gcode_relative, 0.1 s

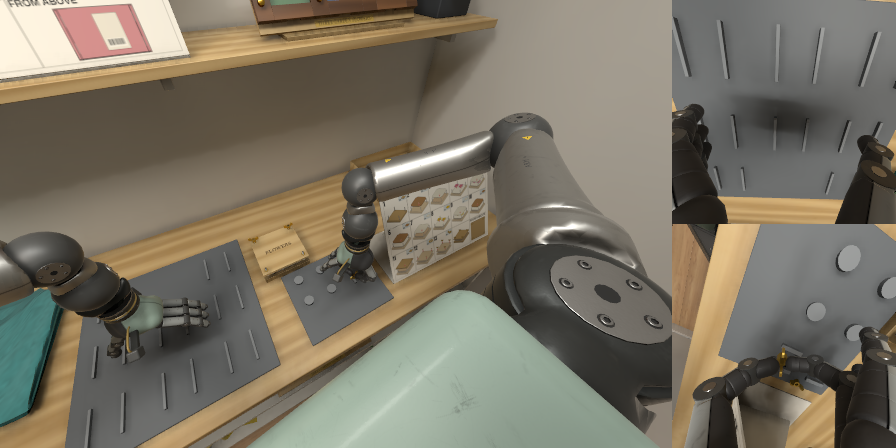R 379 -280 80, 0 0 -100, 89 46 0, 6, tips 0 -14 129, 23 88 140, 0 9 131, -23 87 141. L 491 183 107, 0 1 -100, 12 99 1, 126, tips 0 92 134, 23 -90 136, 0 -90 136, -23 -90 137. Base. Head -34 49. Camera 119 -45 699, 55 -37 -75, -56 -83 0

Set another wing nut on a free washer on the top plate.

T1 G91 G1 X9.3 Y10.6 Z2.1 A0.1 B-0.1 C8.4 S0.0
T1 M100 (index) 0.0 -2.4 1.1
